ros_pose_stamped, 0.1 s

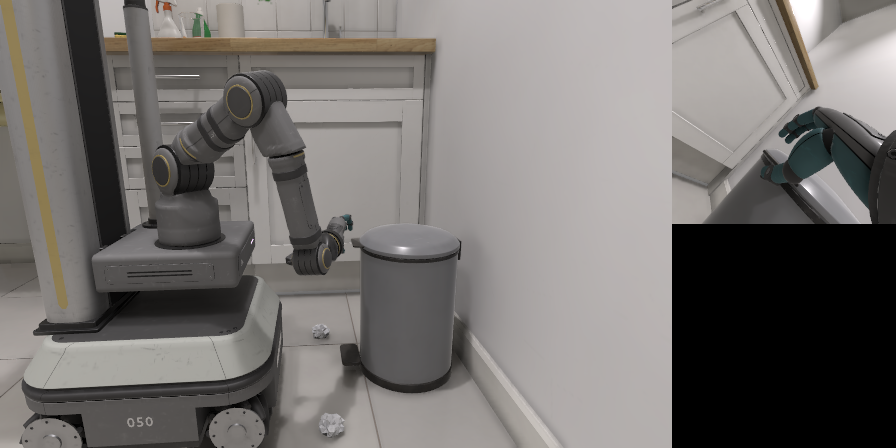R 409 64 370, 36 75 -56, 24 51 83, 46, tips 13 10 105, 18 69 105, 3 69 105. Camera 328 -873 638, 6 97 -24, 100 -7 -1
pose: {position: {x: 0.4094, y: 0.0644, z: 0.3696}, orientation: {x: 0.194, y: 0.862, z: 0.456, w: 0.104}}
gripper: {position: 0.0463}
thumb: {thumb_x: 0.0128, thumb_y: 0.0100, thumb_z: 0.1046}
index: {index_x: 0.0177, index_y: 0.0686, index_z: 0.1052}
middle: {middle_x: 0.0035, middle_y: 0.0691, middle_z: 0.1051}

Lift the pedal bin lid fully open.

pose: {position: {x: 0.4105, y: 0.0645, z: 0.3653}, orientation: {x: 0.191, y: 0.861, z: 0.460, w: 0.102}}
gripper: {position: 0.0461}
thumb: {thumb_x: 0.0128, thumb_y: 0.0094, thumb_z: 0.1046}
index: {index_x: 0.0177, index_y: 0.0685, index_z: 0.1053}
middle: {middle_x: 0.0035, middle_y: 0.0684, middle_z: 0.1049}
